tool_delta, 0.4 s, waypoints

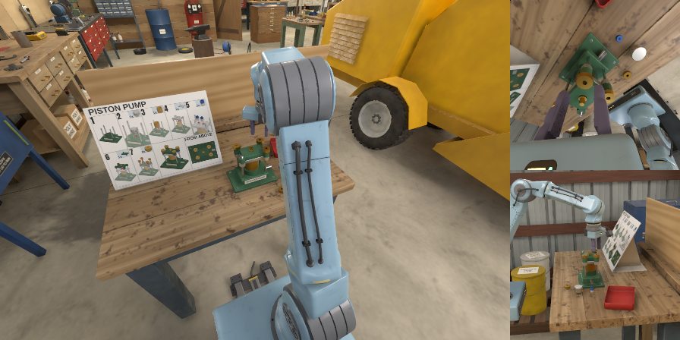R 35 388 603, 0 100 0, 97 0 -23, 38. Base. Camera 573, 0 69 73, 100 0 0

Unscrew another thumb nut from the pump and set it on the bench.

R500500529 B500500500
